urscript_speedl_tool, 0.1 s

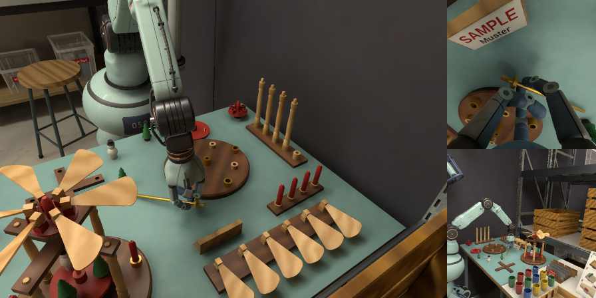R -58 595 530, 11 99 -4, -94 12 31, 18, tips 0 28 100, 5 6 146, -13 6 149. Base. Camera 1432, 2 62 78, 100 -4 0

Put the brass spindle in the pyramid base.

speedl(in_tool([-0.069, 0.025, -0.019, 0.06, -0.08, -0.44]), a=5)
rq_move(250)
set_thumb([0.000, 0.000, 0.000])
set_index([0.000, 0.000, 0.000])
set_middle([0.000, 0.000, 0.000])
set_base([0.000, 0.000, 0.00])
